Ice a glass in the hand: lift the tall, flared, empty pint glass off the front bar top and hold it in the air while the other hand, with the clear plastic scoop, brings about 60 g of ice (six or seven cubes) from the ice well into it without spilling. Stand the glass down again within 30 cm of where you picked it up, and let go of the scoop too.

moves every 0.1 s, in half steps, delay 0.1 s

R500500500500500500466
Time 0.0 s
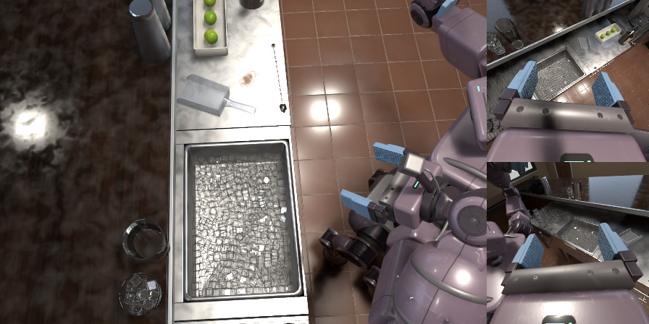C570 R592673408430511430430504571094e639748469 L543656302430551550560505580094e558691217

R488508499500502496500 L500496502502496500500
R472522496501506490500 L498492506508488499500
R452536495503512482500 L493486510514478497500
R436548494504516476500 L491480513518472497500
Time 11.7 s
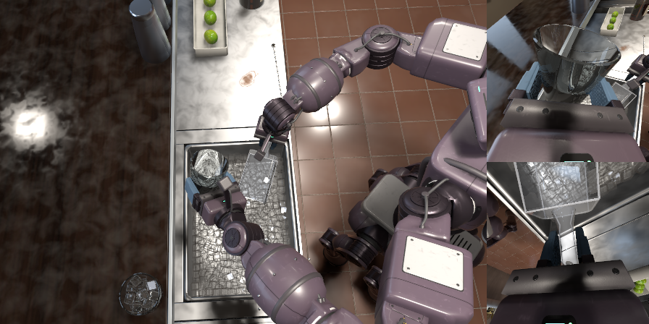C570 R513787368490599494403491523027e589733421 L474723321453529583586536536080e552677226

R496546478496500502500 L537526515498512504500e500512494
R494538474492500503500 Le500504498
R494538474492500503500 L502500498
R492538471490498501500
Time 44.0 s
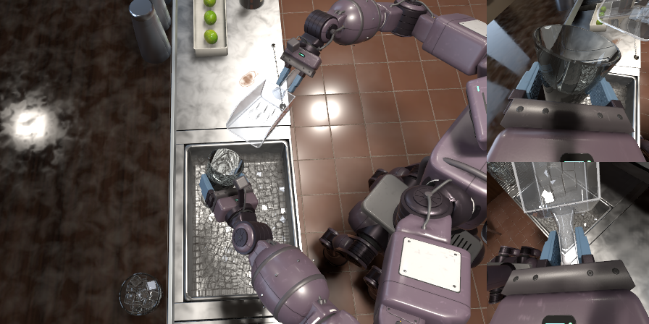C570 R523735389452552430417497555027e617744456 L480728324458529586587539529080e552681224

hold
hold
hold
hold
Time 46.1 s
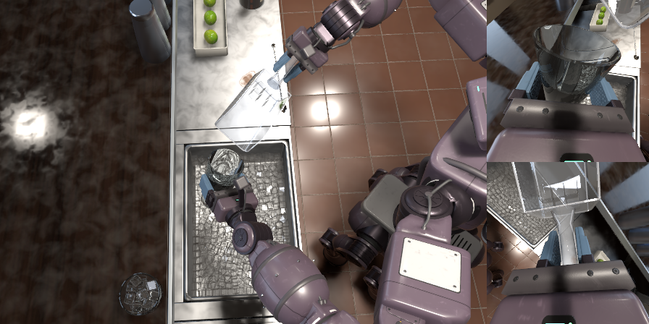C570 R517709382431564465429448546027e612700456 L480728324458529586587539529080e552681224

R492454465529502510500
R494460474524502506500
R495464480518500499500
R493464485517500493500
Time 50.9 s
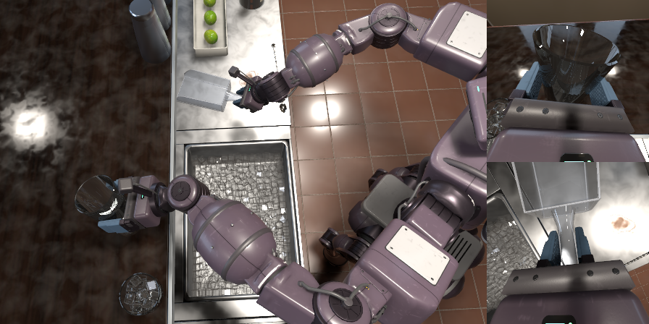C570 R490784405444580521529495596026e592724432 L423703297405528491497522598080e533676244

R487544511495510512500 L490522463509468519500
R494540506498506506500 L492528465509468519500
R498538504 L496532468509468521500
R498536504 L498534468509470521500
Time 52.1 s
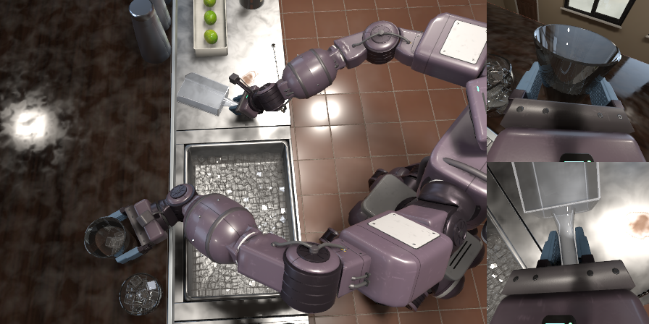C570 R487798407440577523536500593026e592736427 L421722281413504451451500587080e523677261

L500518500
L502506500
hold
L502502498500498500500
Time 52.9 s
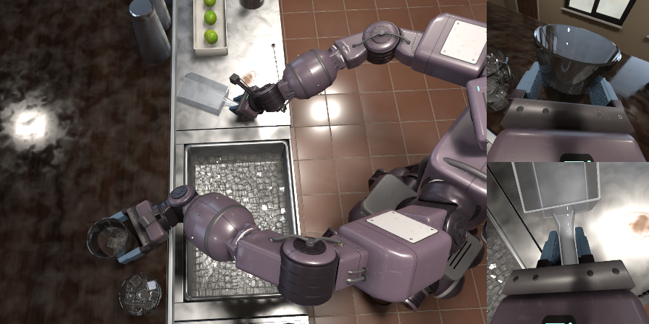C570 R487798407440576523536500593026e592736427 L421725282413503450450500587080e522677264

hold
R500500502500500500500
hold
hold
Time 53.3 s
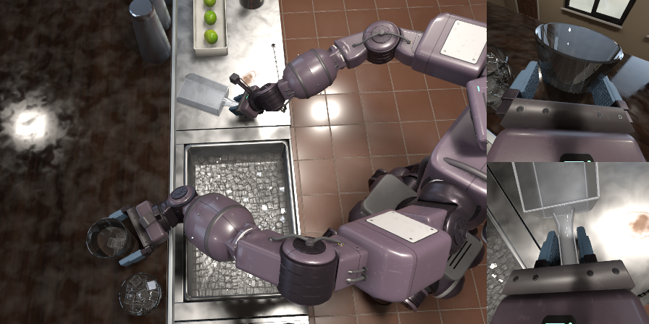C570 R487798407440577523536500593038e592736427 L421726281413503450450500587094e522677264

R500498500
L502498500
hold
hold
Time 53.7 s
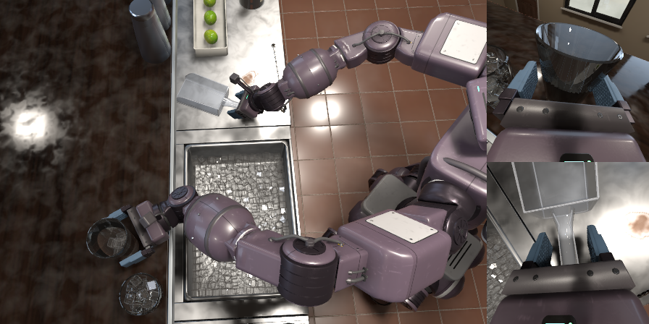C570 R487798407440577523536500593060e592736427 L421726281413503450450500587094e522677264

hold
R506482496 L513498509
R512462495 L529498518
R516446495 L537496523
R519442493 L537496523
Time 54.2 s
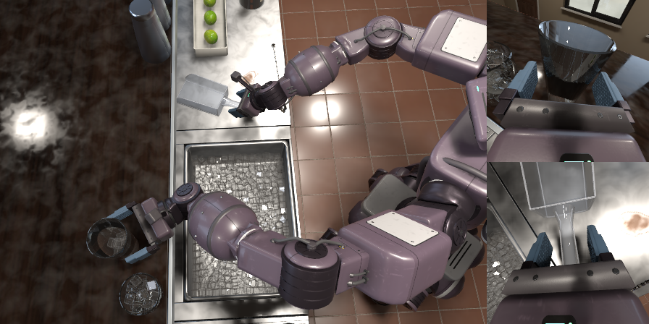C570 R489791406440577523536500593060e593732431 L426725284413504450450500587094e523677262

R517440491 L538498525
R519436491 L546496529
R521438491e507454521 L562490536
R519438493 L573486541
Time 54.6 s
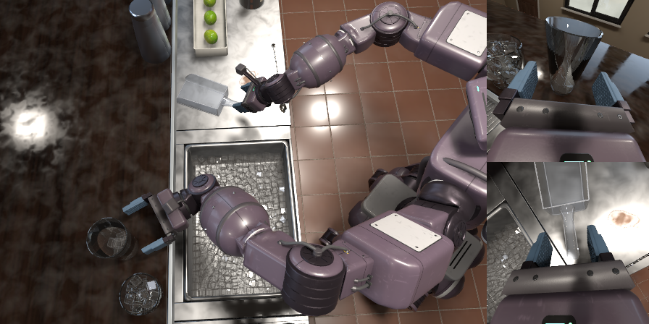C570 R493780405440577523535500593060e594726435 L434725290413504450450500587094e524676260

R517446493 L569486539
R515456493 L558490532
R508474499 L533494520
L512498507
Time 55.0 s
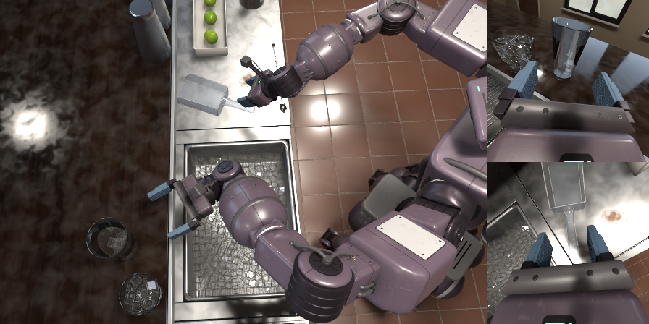C570 R496769403440577523535500594060e596718438 L448722297413504451451500587094e526674258

hold
hold
hold
hold
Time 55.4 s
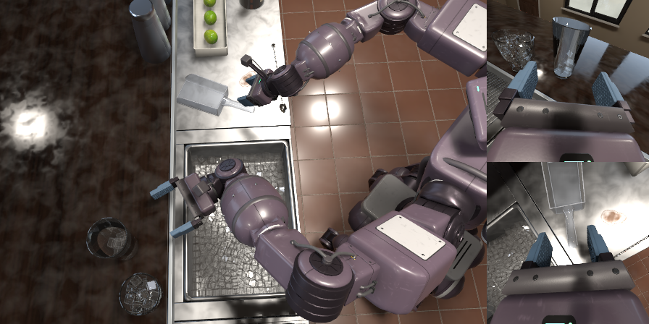C570 R496769404440577523535500594060e596717439 L448722297413503450450500587094e526674258

hold
hold
hold
hold
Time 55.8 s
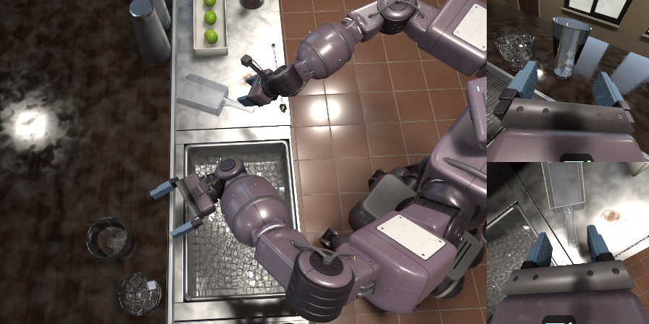C570 R496769404440577523535500594060e596717439 L448722297413503450450500587094e526674258

hold
hold
hold
hold
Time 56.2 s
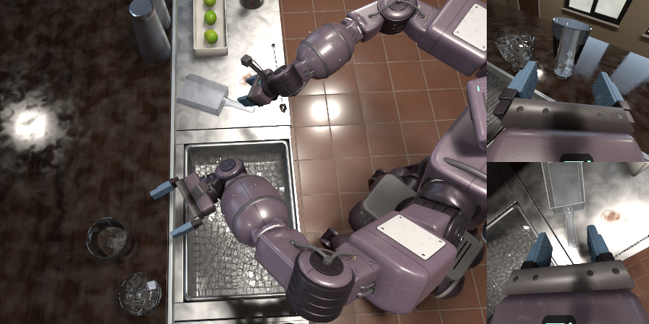C570 R496769404440577523535500594060e596717439 L448722297413503450450500587094e526674258

done
